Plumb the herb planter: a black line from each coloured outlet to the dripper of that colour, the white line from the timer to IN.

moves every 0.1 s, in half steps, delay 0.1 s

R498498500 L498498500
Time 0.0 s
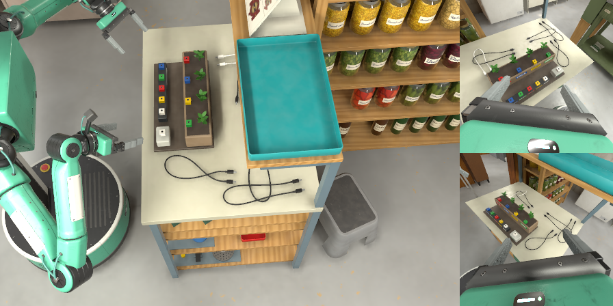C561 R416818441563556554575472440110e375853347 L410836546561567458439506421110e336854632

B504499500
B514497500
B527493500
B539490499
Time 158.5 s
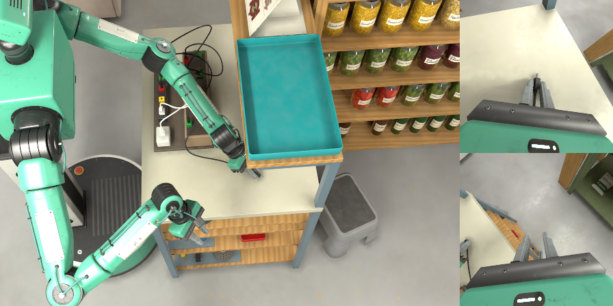C561 R470865374542588479455500411028e377846333 L517912451554579472454500411014e429842535

L498496502500500500493
L498496502498500500495
L498498502498500500495
L497498504500500500495
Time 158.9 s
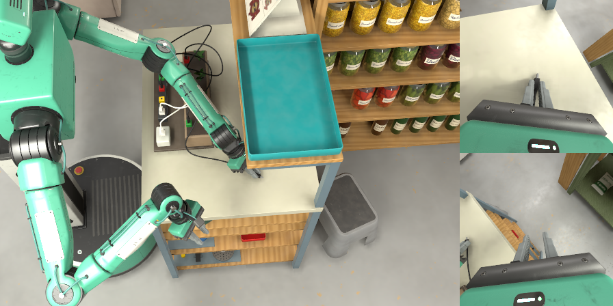C561 R470865374542588479455500411028e377846333 L517912451554579471454499411011e429842535

hold
L498494502
L498484502
L498470502
L498458502
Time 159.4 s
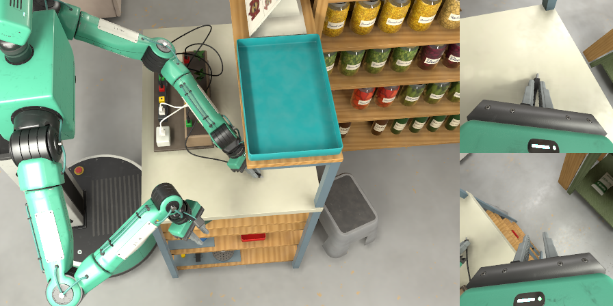C561 R470865374542588479455500411028e377846333 L517911451554579472454500411011e429842536

L498454502
L497468504
hold
hold
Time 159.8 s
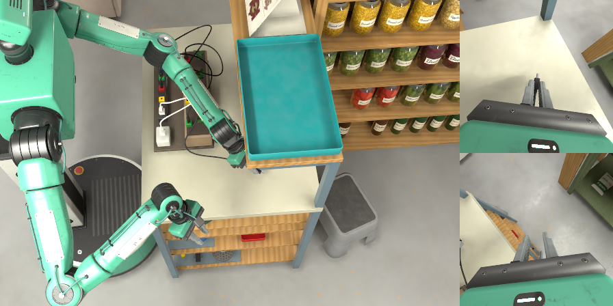C561 R470865374542588479455500411028e377846333 L517903451554579472454500411011e431839539

L498498500
L498494500
L496480501
L493460507498500500500
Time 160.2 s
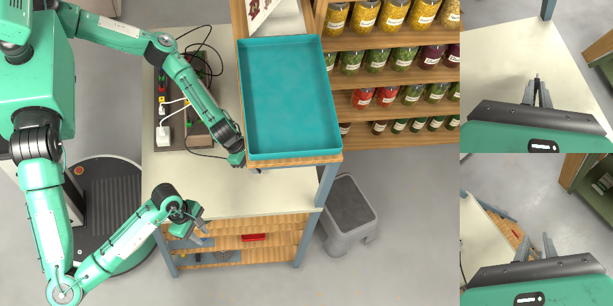C561 R470865374542588479455500411028e377846333 L517903451554579472454500411011e431839539

L480436525488492502500
L467418545477480505500
L451418565466472509500
L442426574458468512500e462532614
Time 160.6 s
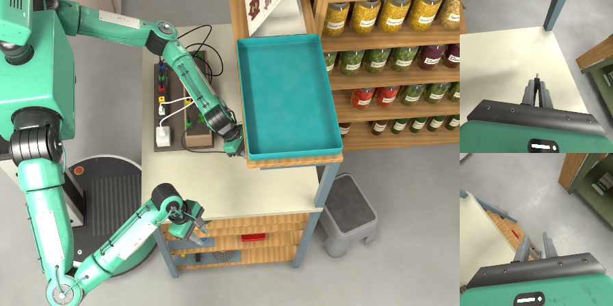C561 R470865374542588479455500411028e377846333 L512889457556577468463489408011e431837550

L439436578453464513500
L439442578453464515500
L440444576451464519500
L442446576450464523500
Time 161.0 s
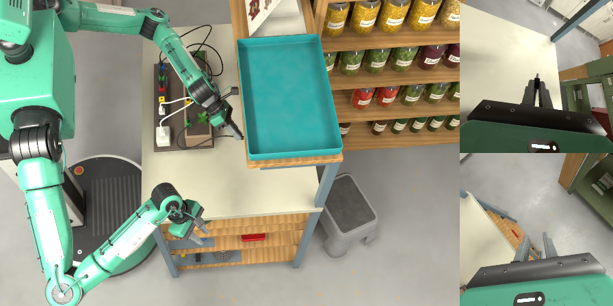C561 R470865374542588479455500411028e376846333 L500876473558570458489456411011e422844573

L442448574450464525500
L442448572449464527500
L441448570449466530500
L443448570450468533500
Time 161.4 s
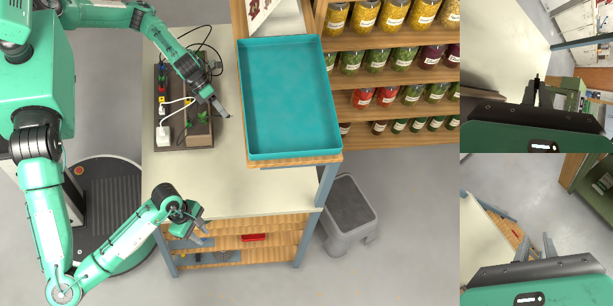C561 R470865374542588479455500411028e376846333 L488865488559563449520428434011e407851590

L442450572452468535500
L440452572453468539500
L434458571457468542500
L431468568459470544500
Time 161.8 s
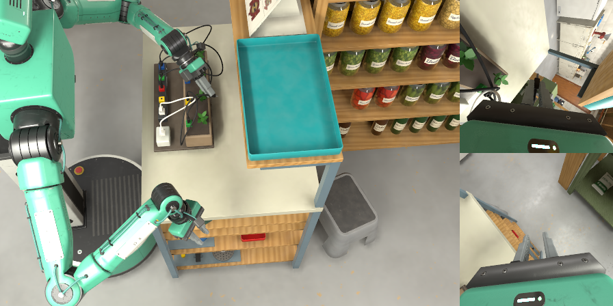C561 R470865374542588479455500411028e376846333 L475855503556559442552420470011e393854603

L423482567461470544500e419502550
L417496564462470547500
L412516557464470549500
L409532551466472549500
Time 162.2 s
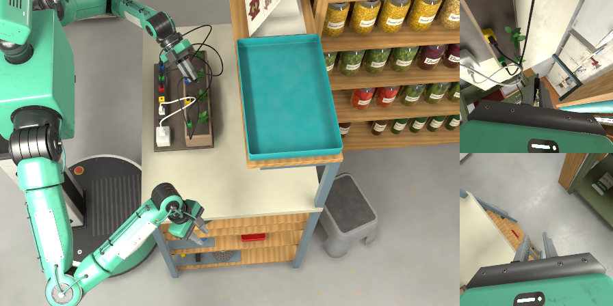C561 R470865375542588479455500411028e377846333 L459852516551559437579438505011e376853614

L408550542468472548500
L410560535472472548500
L413572529475472547500
L415578525477474545500
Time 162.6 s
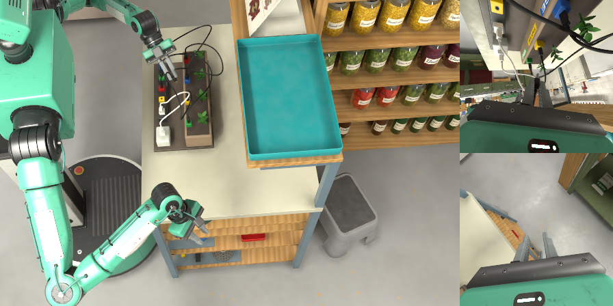C561 R470865375542588479455500411028e377846333 L440863525543561434590473534011e354850623

L426588523482478536500
L438588519488484526500
L462574512494492515500
L485552506
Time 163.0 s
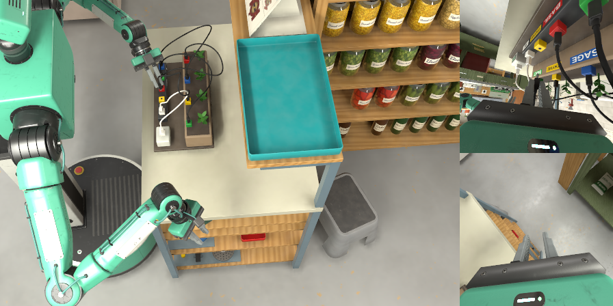C561 R470865375542588479455500411028e377846333 L426881529538563432587499549011e336845627

L498526502
hold
hold
hold
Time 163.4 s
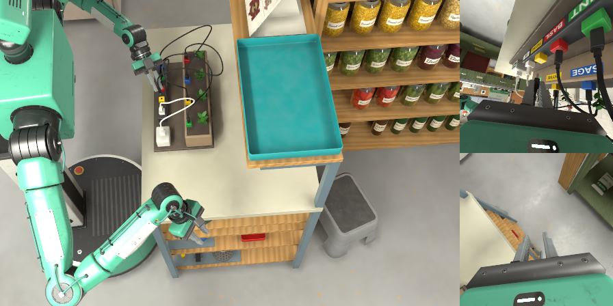C561 R470865375542588479455500411028e377846333 L425886529538563432587500549011e333846626

L498498500
hold
L498498498
L498498498
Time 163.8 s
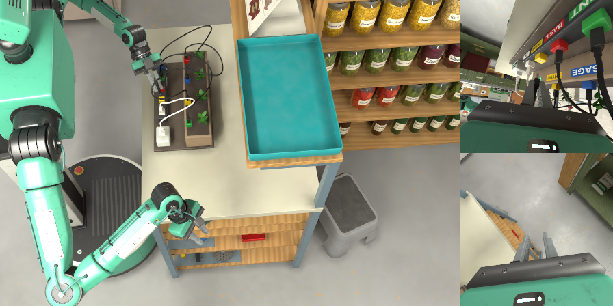C561 R470865375542588479455500411028e377846333 L425886529538563432587500549011e333846626

hold
hold
hold
hold
